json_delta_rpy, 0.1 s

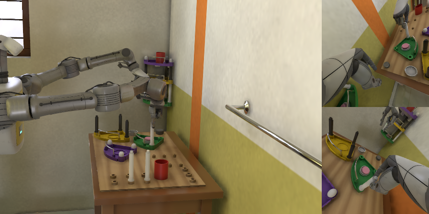R 735 139 139, -1 2 -100, 26 97 2, 5, tips 16 35 134, 18 65 136, 7 49 68, -11 46 60. L 731 506 221, 0 0 -100, -76 64 0, 18, tips 15 -27 134, 16 -75 136, 7 -47 80, -11 -43 71. Base. Camera 364 -1765 663, 20 95 -22, 98 -20 3

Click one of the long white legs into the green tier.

{"right": {"position": {"x": 0.1, "y": -0.6, "z": 0.1}, "thumb": {"thumb_x": -0.4, "thumb_y": -1.2, "thumb_z": -0.3}, "index": {"index_x": 0.4, "index_y": 1.2, "index_z": -0.4}}, "left": {"position": {"x": -0.3, "y": 0.1, "z": 0.3}, "grip": 0.16}}
